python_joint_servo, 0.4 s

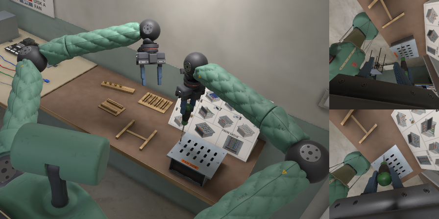R joints 121 29 -98 103 -63 93 4, 690 -16 268, -1 -3 -100, 93 -38 0, 32. L joints 107 46 -80 99 137 -98 -66, 676 156 325, -34 -41 -85, 76 -65 0, 54. Torso joints 505. Base. Camera -243 -411 1034, 70 37 -61, 55 -82 13
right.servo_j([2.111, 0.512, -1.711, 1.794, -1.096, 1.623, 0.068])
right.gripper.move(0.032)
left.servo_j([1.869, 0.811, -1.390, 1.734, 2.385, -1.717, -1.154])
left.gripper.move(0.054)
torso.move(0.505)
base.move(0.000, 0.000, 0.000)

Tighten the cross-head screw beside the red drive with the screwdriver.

right.servo_j([2.103, 0.512, -1.714, 1.799, -1.104, 1.615, 0.072])
right.gripper.move(0.000)
